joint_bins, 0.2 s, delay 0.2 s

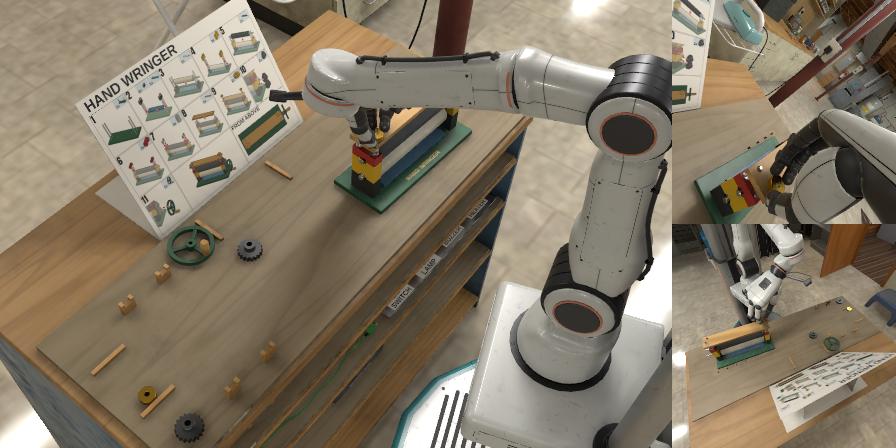R joints 7 -1 112 -74 92 65, 468 -217 199, -18 -13 -97, 5 -99 13, 19, tips 23 43 176, 34 84 178, 9 82 178, -14 61 80, -31 59 72. Torso joints 410. Camera 212 754 1172, 20 -59 -78, -94 -33 1

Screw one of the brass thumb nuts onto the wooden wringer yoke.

137 153 96 118 183 133 7 128 127 128 128 127 128 128 128 128 128 128 128 128 128 128 128
